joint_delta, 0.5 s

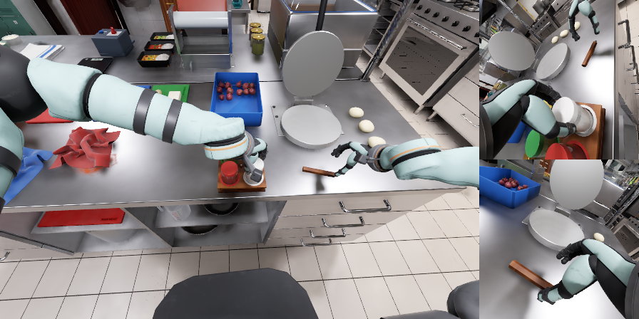R joints 48 102 -65 131 49 -42 112, 431 -337 925, 11 32 -94, 95 -31 0, 62, tips 13 1 105, 18 77 106, 3 76 106. L joints 107 33 -96 110 -139 57 -120, 426 -84 956, 0 0 -100, -72 69 0, 40, tips 13 -13 104, 18 -66 106, 3 -64 105. Torso joints 250. Base. Head -6 46. Camera 134 -10 1368, 60 -7 -79, -10 -100 1

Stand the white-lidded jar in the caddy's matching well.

R500500500500500500500501i500500500m500500500 L499496500492503498497485t503472492i499520496m501509498 B500500500
